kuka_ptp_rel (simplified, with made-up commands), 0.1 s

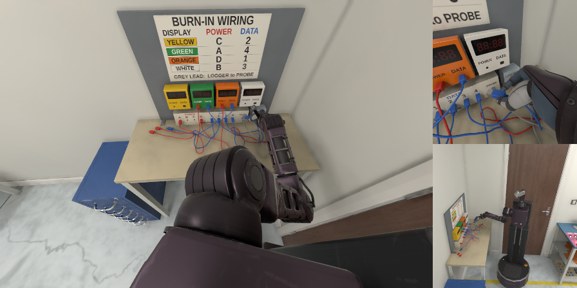R joints -41 8 88 113 35 -57 70, 17 -624 136, 61 -36 -70, -51 -86 0, 4, tips 12 27 104, 14 50 106, 6 38 53, -9 36 47, -18 35 43. Torso joints 695. Base. Head -78 52. Camera 64 -76 609, 13 -60 -79, -98 -21 0

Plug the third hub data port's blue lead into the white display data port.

PTP_REL {A1 1.92, A2 1.41, A3 0.30, A4 -0.03, A5 -4.85, A6 -3.00, A7 3.33}
GRIP(0.0)
